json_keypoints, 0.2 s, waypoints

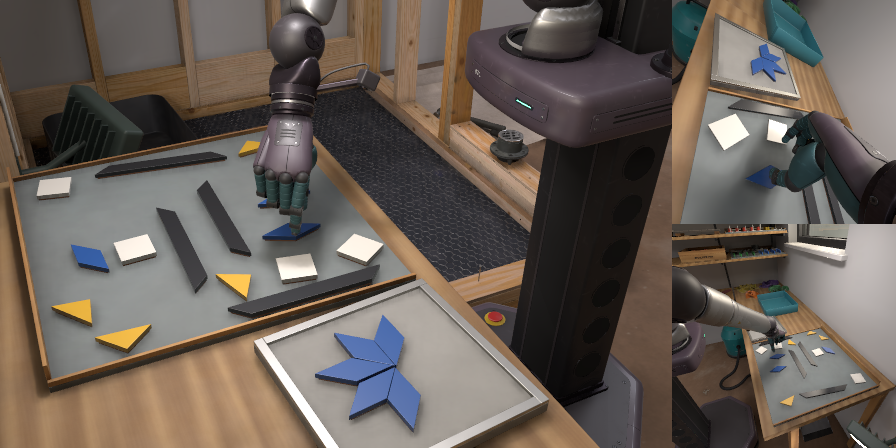R 480 34 64, 0 0 -100, 52 86 0, 28, tips 14 17 124, 15 76 126, 6 43 74, -10 40 66, -21 39 59. Base. Camera 794 858 650, -34 -75 -57, -91 41 0
{"arm": {"points": [479.4, 34.3, 184.3, 467.5, 13.8, 64.3, 492.1, 54.7, 64.3], "thumb": [14.4, 17.1, 124.3], "index": [14.7, 76.3, 125.5], "middle": [6.2, 43.4, 73.7], "ring": [-9.6, 40.5, 65.6], "little": [-21.2, 39.2, 59.4]}, "base": [0.0, 0.0, 0.000]}

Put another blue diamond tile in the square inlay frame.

{"arm": {"points": [478.3, 6.9, 176.6, 467.7, -14.5, 56.5, 489.4, 28.3, 56.6], "thumb": [14.4, 17.0, 124.3], "index": [14.7, 76.6, 125.5], "middle": [6.1, 43.5, 73.9], "ring": [-9.7, 40.4, 65.5], "little": [-21.5, 39.7, 59.1]}, "base": [0.0, 0.1, 0.000]}
